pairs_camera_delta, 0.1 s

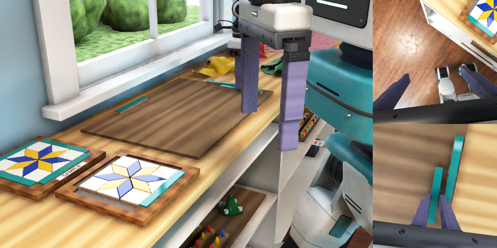R 189 -139 1474, 3 92 39, 49 -35 80, 22. L 114 -4 605, 2 92 39, -22 -37 90, 128. Base. Camera 485, -2 -92 -39

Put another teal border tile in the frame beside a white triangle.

R: position x=+0 y=+5 z=+2 | L: position x=+0 y=+0 z=+0 | base forward=+0 left=+0 turn_left=+0.0
